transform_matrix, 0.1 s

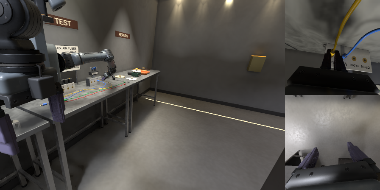R 531 -408 297, 0 0 -100, 0 100 0, 94. L -2 860 61, -70 16 -69, -22 -98 0, 14. Base. Camera 776 -585 470, -17 92 -35, 98 20 7
right matrix: -1.000 0.000 0.000 0.531 0.000 1.000 0.000 -0.408 0.000 0.000 -1.000 0.297; gripper: 0.094
left matrix: 0.677 -0.218 -0.703 -0.002 -0.152 -0.976 0.156 0.860 -0.720 0.002 -0.694 0.061; gripper: 0.014
base: 0.000 0.000 0.000

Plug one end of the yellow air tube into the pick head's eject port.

left matrix: 0.677 -0.219 -0.703 -0.001 -0.154 -0.976 0.156 0.860 -0.720 0.002 -0.694 0.061; gripper: 0.000
